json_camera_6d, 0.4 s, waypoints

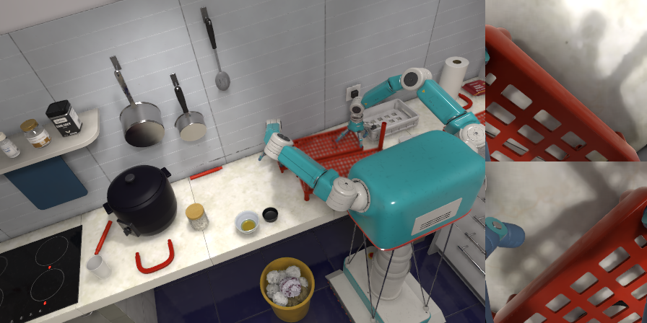R 593 -122 1756, 16 70 70, -97 23 0, 126, tips 0 -49 120, 72 0 122, 0 99 106, -79 0 119. L 188 -24 1756, 17 69 70, -97 24 0, 126, tips 0 98 105, 73 0 121, 0 -99 106, -77 0 120. Base. Camera 1297, -17 -70 -70
{"right": {"position": [0.593, -0.122, 1.756], "rotation": [0.161, 0.680, -0.715, -0.973, 0.230, 0.000], "gripper": 0.126, "thumb": [0.000, -0.049, 0.120], "index": [0.072, 0.000, 0.122], "middle": [0.000, 0.099, 0.106], "ring": [-0.079, 0.000, 0.119]}, "left": {"position": [0.188, -0.024, 1.756], "rotation": [0.163, 0.681, -0.714, -0.972, 0.236, 0.004], "gripper": 0.126, "thumb": [0.000, 0.098, 0.105], "index": [0.073, 0.000, 0.121], "middle": [0.000, -0.099, 0.106], "ring": [-0.077, 0.000, 0.120]}, "base": [0.000, 0.000, 0.000]}

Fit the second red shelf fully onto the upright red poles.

{"right": {"position": [0.592, -0.128, 1.750], "rotation": [0.160, 0.680, -0.715, -0.973, 0.232, 0.003], "gripper": 0.126, "thumb": [0.000, -0.049, 0.120], "index": [0.062, 0.000, 0.125], "middle": [0.000, 0.099, 0.106], "ring": [-0.072, 0.000, 0.122]}, "left": {"position": [0.186, -0.030, 1.751], "rotation": [0.160, 0.680, -0.715, -0.973, 0.233, 0.004], "gripper": 0.126, "thumb": [0.000, 0.098, 0.106], "index": [0.064, 0.000, 0.124], "middle": [0.000, -0.099, 0.106], "ring": [-0.070, 0.000, 0.123]}, "base": [0.000, 0.000, 0.000]}
